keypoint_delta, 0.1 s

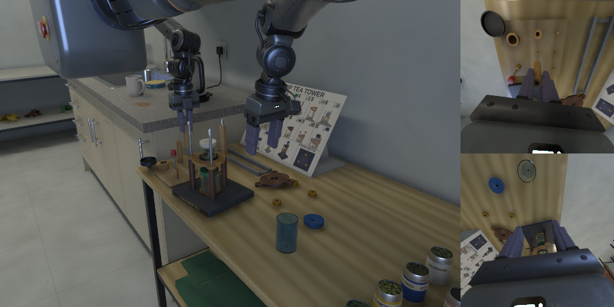R 68 303 787, -11 98 13, -79 -1 -61, 58. L -163 385 1185, 0 100 0, 92 0 39, 18. Base. Camera 1312, -1 38 93, 100 2 0

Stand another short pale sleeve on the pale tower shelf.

R500500500 L511471474492500496507500503 B500500500
